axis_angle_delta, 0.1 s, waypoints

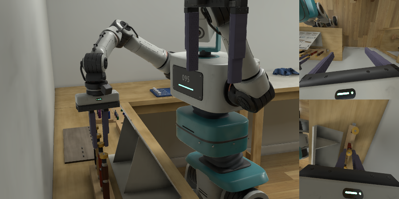R 479 23 207, 0 0 -100, 100 -8 0, 23. L 383 485 508, 0 0 -100, 0 100 0, 128. Base. Camera 770 1033 635, -41 -87 -27, -90 43 -2

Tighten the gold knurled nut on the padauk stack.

right position: 0.1 0.0 0.0; rotation: -0.02 -0.06 -1.00 0.5; gripper: 3.4
left position: 0.1 -0.1 0.0
base: 0.0 0.0 0.0
